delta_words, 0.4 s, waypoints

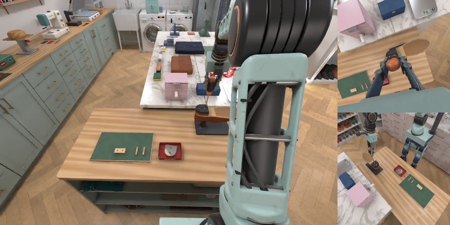R 210 421 629, 6 96 28, 99 -3 -10, 31. Base. Camera 764, 0 69 72, 100 0 0

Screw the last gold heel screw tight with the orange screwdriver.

R right 2 away 2 ccw 49 tipright 2 close 31 B501501500
